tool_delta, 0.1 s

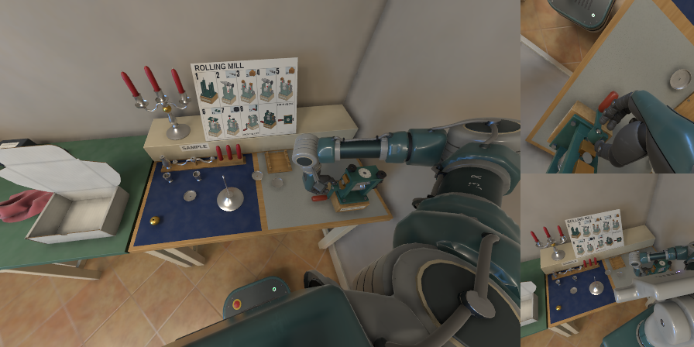R 247 541 327, 87 48 10, -47 88 -6, 25, tips 15 27 124, 24 67 126, 6 66 126, -10 40 66, -22 39 59. Camera 665, 0 82 58, 100 0 0

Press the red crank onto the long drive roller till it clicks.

R500491460500499500525t500488500i500513500m501514500r500500500l500500500
